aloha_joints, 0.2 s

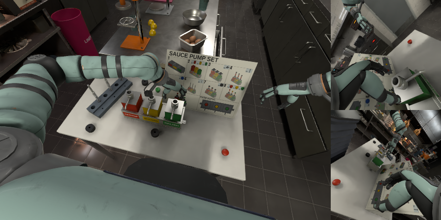R joints 35 69 -29 97 129 -86 -25, 441 -300 287, 0 0 -100, 26 97 0, 44, tips 12 11 105, 18 67 106, 3 67 106. L joints 61 51 -70 106 89 -53 3, 441 71 220, 9 2 -100, -27 96 0, 65, tips 13 -3 105, 20 -79 106, 5 -80 105. Torso joints 387. Base. Head 14 57. Camera 69 15 704, 51 13 -85, 24 -97 -1
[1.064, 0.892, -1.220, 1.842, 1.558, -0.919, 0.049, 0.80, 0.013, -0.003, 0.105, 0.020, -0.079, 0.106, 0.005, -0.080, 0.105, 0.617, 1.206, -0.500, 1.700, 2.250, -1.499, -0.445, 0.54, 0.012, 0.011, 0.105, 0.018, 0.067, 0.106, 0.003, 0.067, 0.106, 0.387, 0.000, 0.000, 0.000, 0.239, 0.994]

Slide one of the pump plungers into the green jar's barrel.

[1.039, 0.996, -1.185, 1.859, 1.624, -0.892, -0.001, 0.57, 0.013, -0.013, 0.105, 0.020, -0.068, 0.106, 0.005, -0.068, 0.105, 0.618, 1.206, -0.500, 1.701, 2.249, -1.499, -0.443, 0.55, 0.012, 0.011, 0.105, 0.018, 0.067, 0.106, 0.003, 0.067, 0.106, 0.387, 0.000, 0.000, 0.000, 0.237, 0.994]
